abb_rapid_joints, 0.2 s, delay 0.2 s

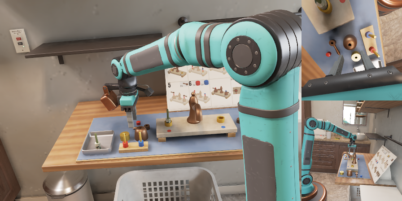R joints -28 4 107 0 69 -46, 604 287 851, 0 0 -100, -96 27 0, 50. Camera -289 292 1364, 90 -8 -44, -14 -99 -9
MoveAbsJ [-27.7,3.7,107.2,0.2,69.1,-46.4], vmax, fine, tool0;
g_MoveTo 50.5;

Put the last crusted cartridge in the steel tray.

MoveAbsJ [-18.2,-1.8,107.8,-0.1,74.0,-38.1], vmax, fine, tool0;
